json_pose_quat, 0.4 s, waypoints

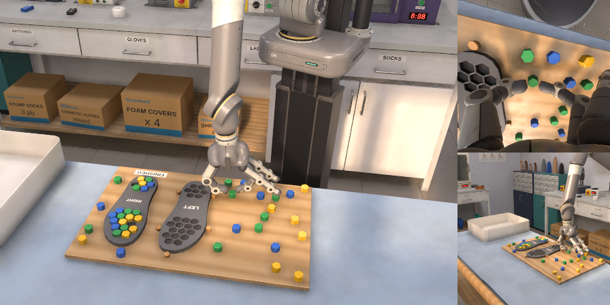R 498 22 36, -5 8 -100, -51 86 10, 20, tips 0 -24 158, 30 125 157, 0 19 160, -30 125 157. Base. Camera 1385 535 862, -71 -42 -56, -52 86 1
{"arm": {"position": [0.498, 0.022, 0.036], "rotation": [0.014, 0.264, -0.963, -0.048], "gripper": 0.020, "thumb": [0.000, -0.024, 0.158], "index": [0.030, 0.125, 0.157], "middle": [0.000, 0.019, 0.160], "ring": [-0.030, 0.125, 0.157]}, "base": [0.000, 0.000, 0.000]}

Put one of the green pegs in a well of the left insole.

{"arm": {"position": [0.498, 0.022, 0.034], "rotation": [0.013, 0.263, -0.963, -0.048], "gripper": 0.008, "thumb": [0.000, -0.018, 0.158], "middle": [0.000, 0.012, 0.160]}}
